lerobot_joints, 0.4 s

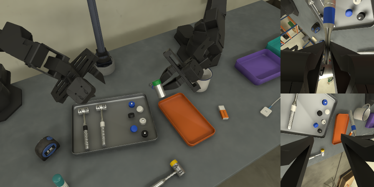R joints 43 11 79 30 72 20, 345 -74 245, -9 56 -83, -29 78 56, 44. L joints 33 5 104 57 54 -35, 366 110 202, -2 -79 -61, 63 46 -62, 7. Camera 787 -103 717, -62 22 -76, 34 94 0
{"right_j1.pos": 43.0, "right_j2.pos": 10.8, "right_j3.pos": 78.9, "right_j4.pos": 29.6, "right_j5.pos": 72.1, "right_j6.pos": 19.9, "right_grip.pos": 67, "left_j1.pos": 32.7, "left_j2.pos": 4.6, "left_j3.pos": 104.1, "left_j4.pos": 56.6, "left_j5.pos": 54.0, "left_j6.pos": -35.2, "left_grip.pos": 11}

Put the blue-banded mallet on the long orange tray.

{"right_j1.pos": 52.7, "right_j2.pos": -0.2, "right_j3.pos": 86.4, "right_j4.pos": 4.4, "right_j5.pos": 66.1, "right_j6.pos": 40.7, "right_grip.pos": 67, "left_j1.pos": 34.9, "left_j2.pos": 2.0, "left_j3.pos": 103.0, "left_j4.pos": 37.4, "left_j5.pos": 56.4, "left_j6.pos": -52.1, "left_grip.pos": 0}
